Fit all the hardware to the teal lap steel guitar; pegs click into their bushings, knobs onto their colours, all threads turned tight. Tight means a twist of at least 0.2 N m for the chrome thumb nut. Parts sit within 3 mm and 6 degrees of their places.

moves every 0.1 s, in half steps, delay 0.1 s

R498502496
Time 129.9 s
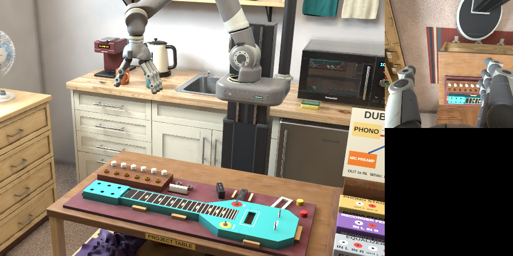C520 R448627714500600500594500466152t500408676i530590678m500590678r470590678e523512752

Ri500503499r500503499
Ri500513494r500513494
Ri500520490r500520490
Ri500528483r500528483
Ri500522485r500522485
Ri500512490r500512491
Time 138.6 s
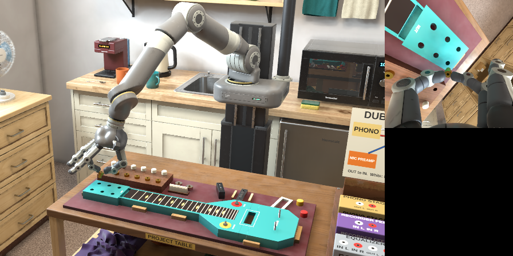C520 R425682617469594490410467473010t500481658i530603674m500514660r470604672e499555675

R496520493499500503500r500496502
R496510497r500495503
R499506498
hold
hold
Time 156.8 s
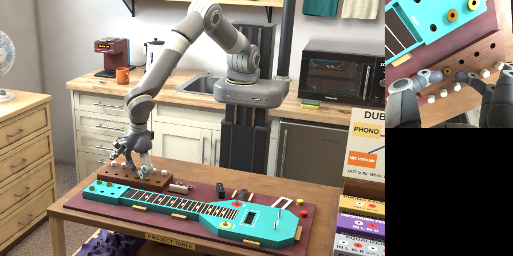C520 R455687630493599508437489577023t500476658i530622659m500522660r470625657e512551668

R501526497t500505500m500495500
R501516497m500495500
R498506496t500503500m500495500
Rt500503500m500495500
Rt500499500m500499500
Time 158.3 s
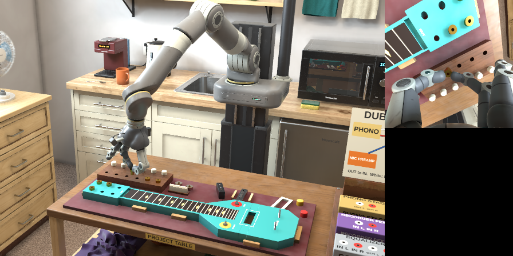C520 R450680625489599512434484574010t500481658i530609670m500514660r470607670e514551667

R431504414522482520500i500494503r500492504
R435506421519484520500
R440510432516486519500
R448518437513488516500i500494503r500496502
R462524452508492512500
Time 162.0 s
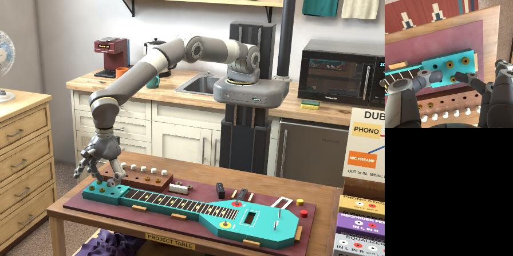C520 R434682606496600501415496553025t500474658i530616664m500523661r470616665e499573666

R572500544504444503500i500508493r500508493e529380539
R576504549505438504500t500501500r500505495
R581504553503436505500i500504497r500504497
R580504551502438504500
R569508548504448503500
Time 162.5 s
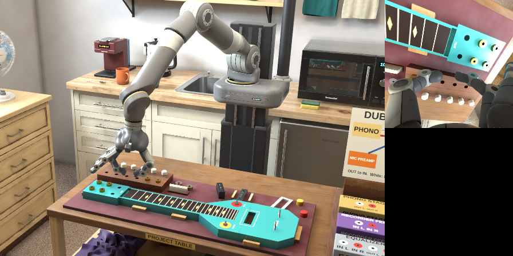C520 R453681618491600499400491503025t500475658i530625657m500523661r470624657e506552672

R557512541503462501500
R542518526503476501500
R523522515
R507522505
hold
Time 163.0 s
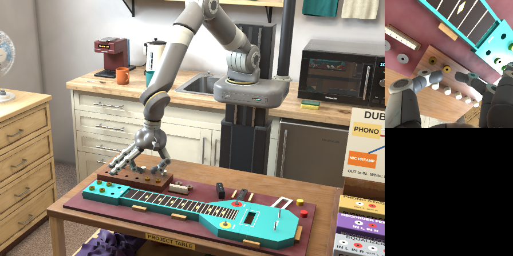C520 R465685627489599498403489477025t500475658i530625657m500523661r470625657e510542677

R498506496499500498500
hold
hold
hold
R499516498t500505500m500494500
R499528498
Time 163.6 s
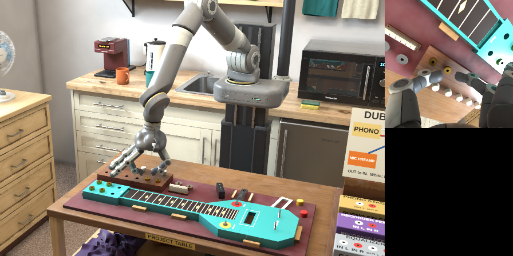C520 R465686626490599497403489477025t500475658i530625657m500523661r470625657e509544677

R499526498
R498514496t500504500m500494500
R499506498m500494500
Rt500503499m500494499
Rt500500499m500498499
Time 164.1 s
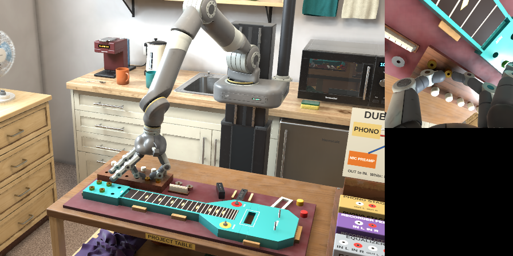C520 R465689627490599497403489477011t500481659i530625657m500515661r470625657e508546675

Rt500501498i500498502m500496497r500498502
Rt500503498i500493506m500493496r500493506
Ri500491508
R498500496t500504498i500491507r500492506
R498484496i500492506r500492506
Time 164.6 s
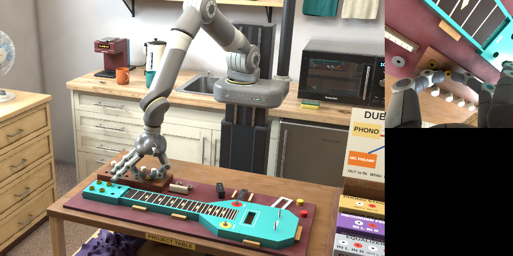C520 R465689627490599497403490477011t500480658i530618663m500514660r470619662e508546675

R495466496501498502500i500492506r500492506
R480456483498482510500i500492505r500492505
R461460468495464516500i500493505r500492505
R438476453489442526500i500496502r500492505
R421496446482428531500i500496502r500492505
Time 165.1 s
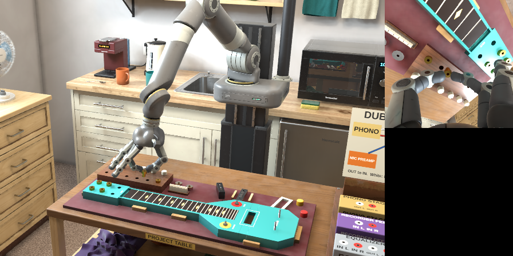C520 R461680623484598494408483464010t500480658i530607671m500514660r470607670e511541678

R424508449479432529500i500500499
R438516458480444522500
R461524473486466512500
R479528486493486504500
R493520490
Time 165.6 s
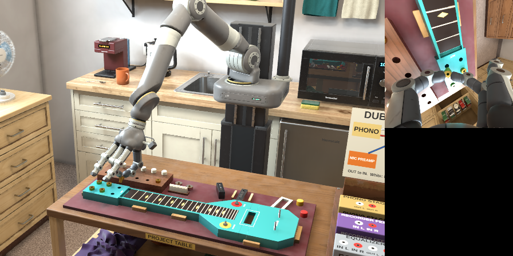C520 R443682611474590466446457428010t500480658i530601675m500514660r470600675e497547685

R497512495
hold
hold
hold
R499506498504502500500
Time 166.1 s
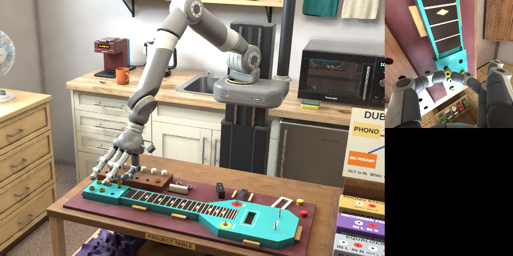C520 R443684610474590465446456428010t500480658i530601674m500514660r470600675e496548685

R498510496510502497500
R500514496512502496500
R499514498
R498510496507500496500
R496506493515500490500e483504515
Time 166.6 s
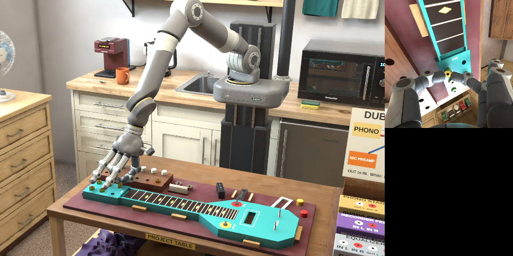C520 R443686611476593473444463426010t500480658i530601674m500514660r470600675e496551682

R494508492523500484500
R491510491526500480500
R494510488526500480500
R495512489524500481500
R495512491518500486500
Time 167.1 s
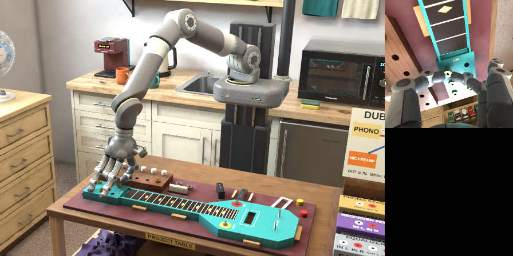C520 R442687609491599493440488421010t500480658i530601674m500514660r470600675e491561680

R497510495
R498506496502500499500
hold
hold
R498506496
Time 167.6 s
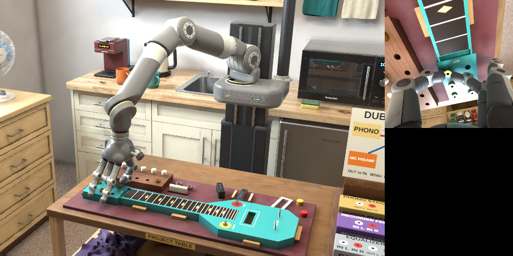C520 R442688609495600498440496420010t500480658i530601674m500514660r470600675e490567676

hold
Rt500502499i500504498m500497499
R498504496t500500501i500501500m500499500
R498502496t500498500m500501500
Rt500497500m500503500
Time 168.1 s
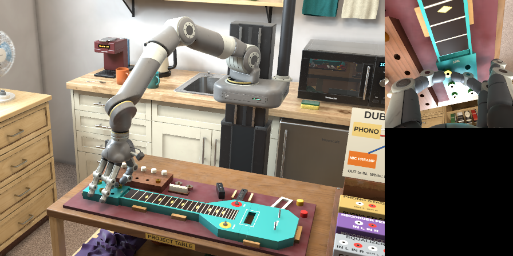C520 R442688609495600498440496420010t500480658i530602674m500514660r470600675e490567676

R496496497t500495500m500505500
R496488497t500495500i500509494m500509500r500512492
R507480501500490500500i500516489m500507500r500518488
R526474507502470499500i500514491r500519487
R541476515502444499500i500518487r500514489
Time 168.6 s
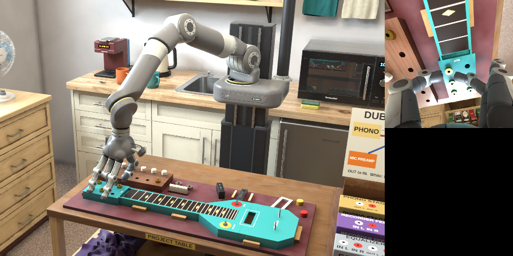C520 R445684610495600498449496414024t500475658i530609669m500522660r470615665e491562679

R553488520501416497500i500512490r500509493
R557498523503398496500i500506495
R557502523504394498500i500506495e490460550
R560504521504394498500i500505496r500501499e491464547
R560504521504396500500t500501500e495466543
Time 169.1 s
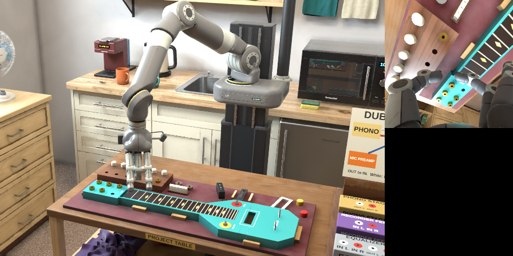C520 R461682617499600497538498408026t500474658i530624658m500523660r470624658e489553688

R558506522504400500500
R558510522504404500500
R549514517504426498500r500502498
R532522510502464499500
R513522504502490499500
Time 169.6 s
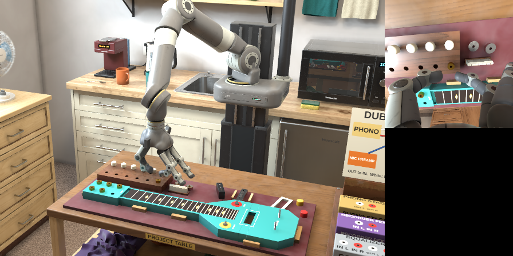C520 R474683622500600499590500456025t500475658i530625657m500523660r470623659e489551693

R504514498502498499500
hold
hold
hold
R498516496t500505500m500495500r500502498
R500528496
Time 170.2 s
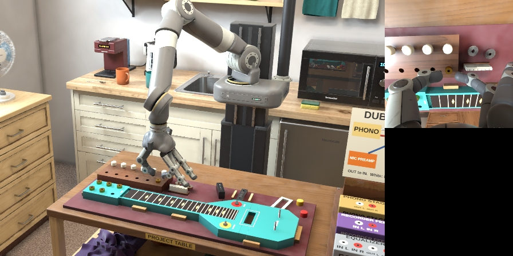C520 R475685623500600500591500458025t500475658i530625657m500523660r470623659e488551692

R500526496m500495500
R498516496t500504500m500495500
Rm500495500
Rt500503500m500495500
Rt500499499m500498499
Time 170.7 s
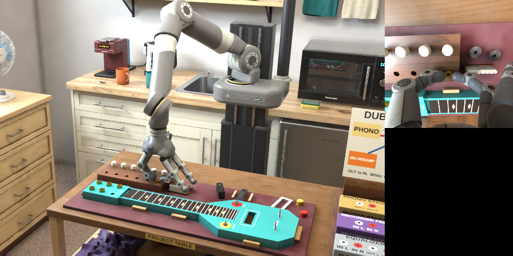C520 R475690623500600500591500458013t500480658i530625657m500516661r470622660e488554690

Rt500501498i500498502m500496497r500501499
Ri500494505m500496497r500497503
Rt500503499i500492507m500495498r500495504
R498500496t500504499i500492507r500493505
R498484496i500492506r500493506
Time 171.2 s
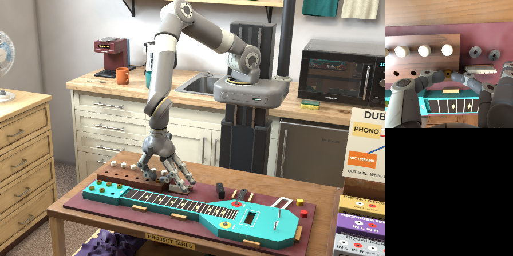C520 R476690623500600500591500458011t500480658i530619662m500515660r470618663e488554690

R495466496499504498500t500504498i500492506m500494497r500492506
R480456488498524496500t500504498i500493505r500492505
R463460476496546493500i500493505r500492505
R450476467493572490500i500496503
R443494464490592489500i500498501r500494503
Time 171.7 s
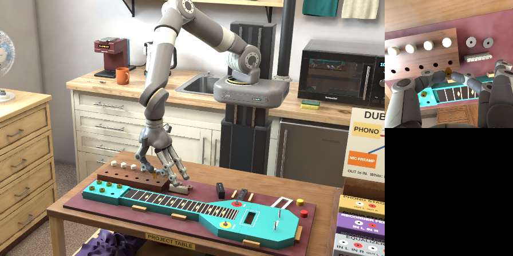C520 R470680619503600497577496437011t500481658i530608670m500515660r470606671e488551693

R442500462486600489500
R442502462483600493500i500501499r500495503e497488517
R443504464483598497500r500495502e512480505
R448506464483596502500e536468482
R450504463482592505500e551464467
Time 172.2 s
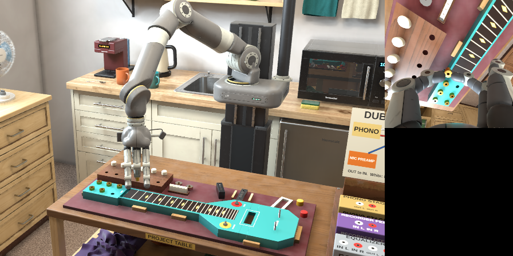C520 R455679610499598481494481402011t500481658i530603674m500515660r470598675e490552689

R452502464484588508500r500497501e557470457
R451506465487584509500
R450514463489580510500
R459520469493558508500
R476526479496528506500
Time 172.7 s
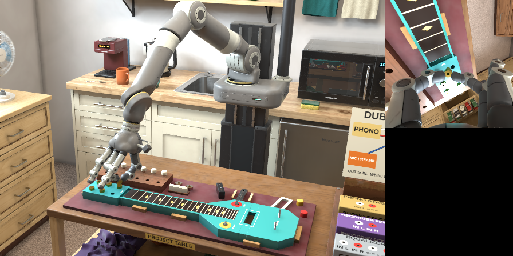C520 R442681600476595479428468439011t500481658i530603674m500515660r470595676e503555672

R487524491
hold
R499506498501500502500
hold
hold
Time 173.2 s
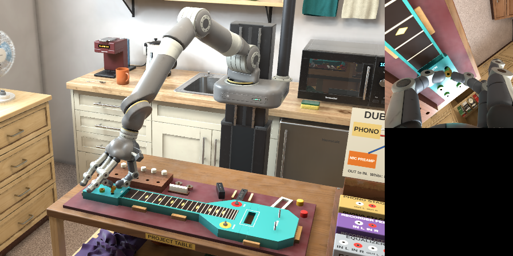C520 R439684599472594480424466445011t500481658i530603674m500515660r470595676e504557670

R498504496
R498508496
R498512496502500504500
R499512498
R501510497
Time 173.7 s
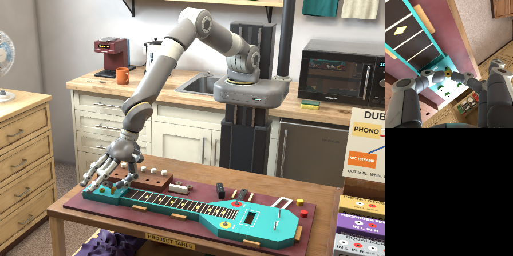C520 R439685599471594480425465444011t500481658i530603674m500515660r470595676e505558668

R497510499506500495500
R495508496512500485500
R491508491518500477500
R488510490519500472500
R488510490519500472500
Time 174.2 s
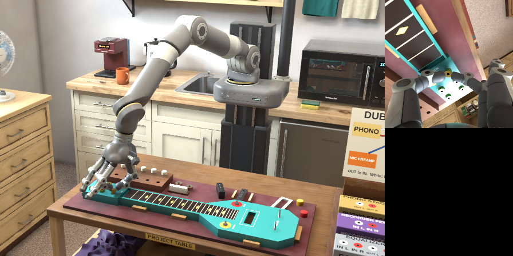C520 R439687599483598490421480442011t500481658i530603674m500515660r470595676e501564668

R490510489517500476500
R494510492511500483500
R496510493
hold
hold
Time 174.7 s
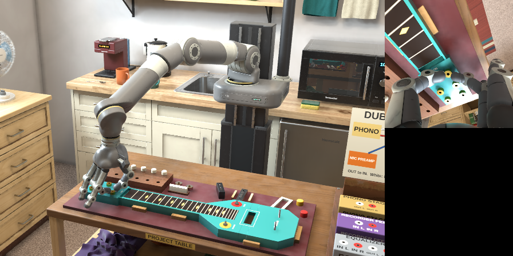C520 R438688598498600501420499440010t500481658i530603674m500514660r470595676e495583666

R495506496
hold
R495506496
R495508496
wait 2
R495506496502500499500t500503499i500504498m500496499
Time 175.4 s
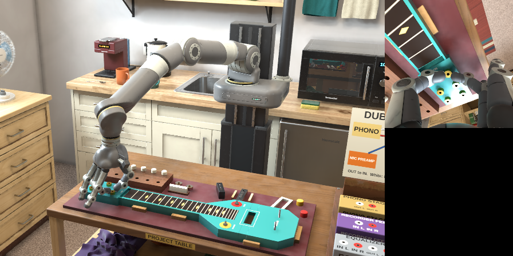C520 R438689598498600500420499440010t500481658i530603674m500514660r470595676e495583666

Rt500501500i500501499m500499500
R495504494t500499500i500499500m500501500
R495502496t500497500i500499501m500503500
R495494496t500496500m500504500
R500484496500502500500i500506496m500505500r500509496
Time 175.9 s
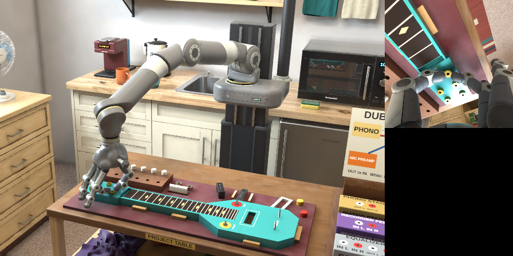C520 R438688598498600501420499440013t500479658i530603673m500516660r470595676e495583666

R519480502500510500500i500513491m500504500r500519490
R538484508498522501500i500515489r500520489
R552490514499550503500i500512491r500516489e549400500
R559496519499578503500i500510492r500511491e569406490
R563500517500590504500r500505496
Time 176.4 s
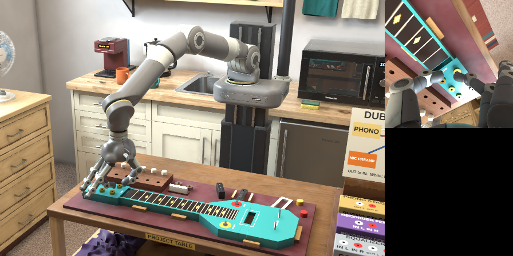C520 R447684601497600501406497466020t500477658i530618662m500520660r470616664e505567664

R558504517500592504500i500505496r500505496
R558504517500594504500t500501500
R563504517503596505500r500505496
R564502515505596504500r500505496
R562504516505596504500
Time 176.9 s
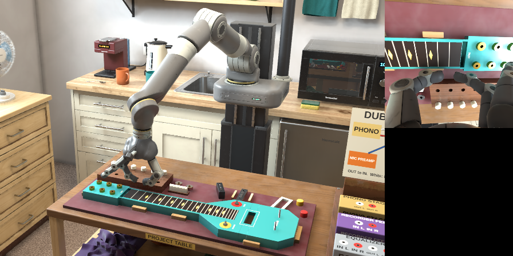C520 R465684607494600505415493553020t500477658i530623658m500520660r470621660e523557658

R560504516505598504500
R561504518506596504500i500502498
R563504517507596501500
R563506517507596501500
R560508516507582501500
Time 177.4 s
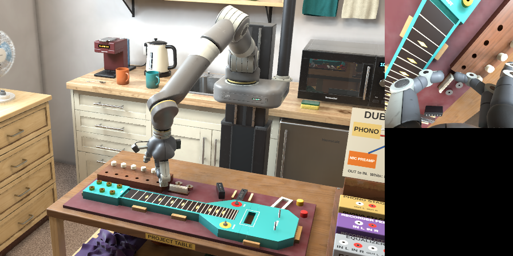C520 R482683613499599512492488599019t500477658i530623659m500520660r470625657e541556653

R557510516506564499500
R542516512504538498500
R521524505502514499500
R507520501e502486508
hold
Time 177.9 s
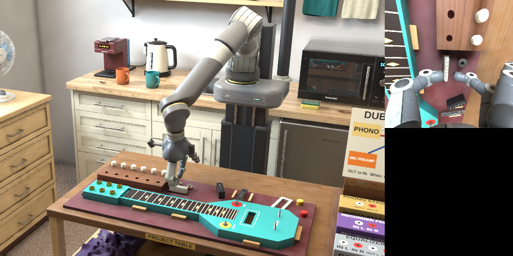C520 R494687617505599515533485593019t500477658i530623659m500520660r470625657e547557652

hold
R498504496500500500500
R498504496
hold
hold
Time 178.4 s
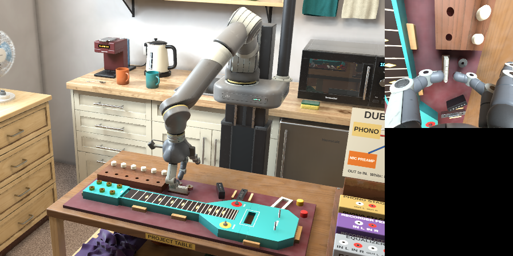C520 R494687617505599515533485593019t500477658i530623659m500520660r470625657e547557652

hold
hold
R501502497
R501500497
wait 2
R499524494t500502500i500502498m500498500
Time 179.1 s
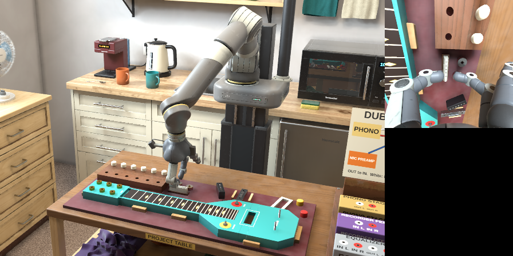C520 R494687617505599515533485593019t500477658i530623659m500520660r470625657e547556652

R500540491t500505500m500495500
R501534493
R498516496500502500500t500504500m500495500
Rt500504500m500495500
R498504496m500495500
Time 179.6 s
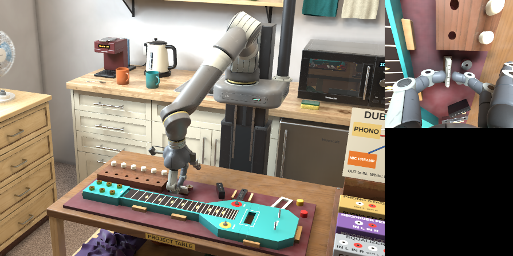C520 R494693616505599515533484593009t500482658i530622659m500515660r470625657e546560650

Rt500504500m500495500
Rt500504500m500495500
Rt500501498i500502498m500497498r500499501
Rt500501498i500499500m500495497r500495504
R498502496i500498502r500494505
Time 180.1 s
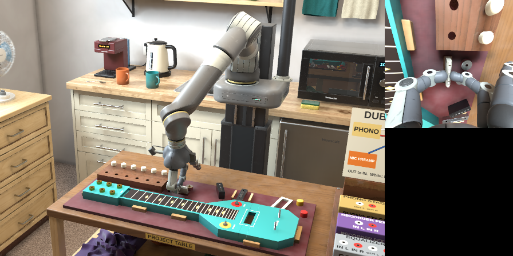C520 R494693616505599515533485593004t500484658i530622660m500511660r470624657e546560650

R499492498t500504498i500498502m500494497r500493506
R496480497500498500500i500499501m500495498r500492506
R493466495502494499500
R485456492504484498500t500505498i500497502m500493497r500495504
R462458483507456496500i500496503m500492496r500493504
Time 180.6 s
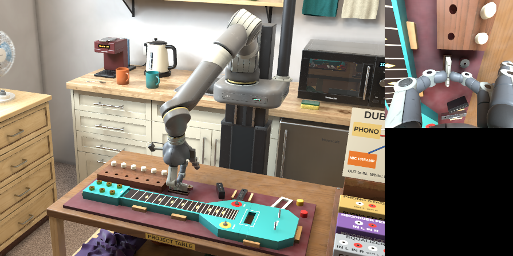C520 R494688616505599515532484594003t500484658i530618663m500511660r470614666e547558652

R438468475511430495500t500506497i500496503r500493504
R421484468514416497500i500494504m500491495
R415498465515410499500t500507496i500494504m500490494r500492504
R417504466514410502500i500494504r500492505
R417506469513410504500i500493504r500492504
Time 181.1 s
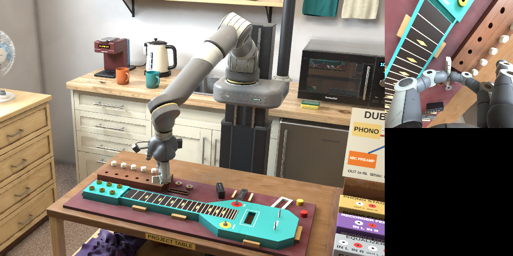C520 R475680609492596526461473588003t500484658i530610669m500511660r470604672e535565650

R417504469513410507500i500494504r500493503
R421504468511416508500
R430508473506434508500i500496502r500497501
R441512476504454507500i500499501
R460518482500476504500
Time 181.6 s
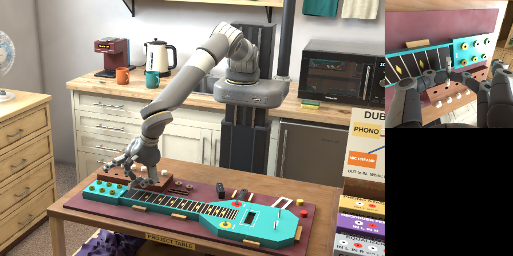C520 R453680602468592521415462536003t500484658i530602674m500511660r470595676e529570650

R478522489499492503500i500499500
R492516493i500504498
hold
Ri500499500
R498504496i500498501
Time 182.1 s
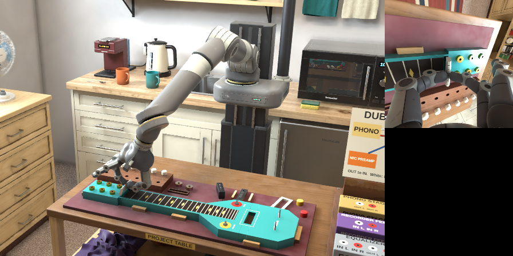C520 R450683600465592519413461530003t500484658i530606671m500511660r470595676e528573650

hold
Ri500497501
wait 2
R496506497500500496500i500496502
R496510497501502484500i500495502
R497510495502504481500
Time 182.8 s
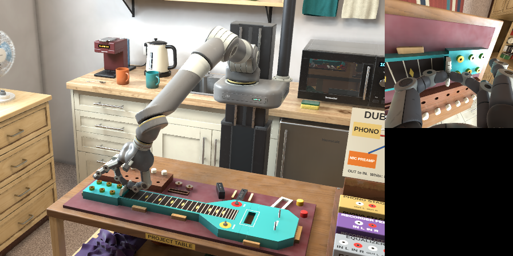C520 R450684601468593519412463531003t500484658i530599675m500511660r470595676e527573650

R496508493
R502504490
R502504490
R498506492498500496500
R495508496494500492500
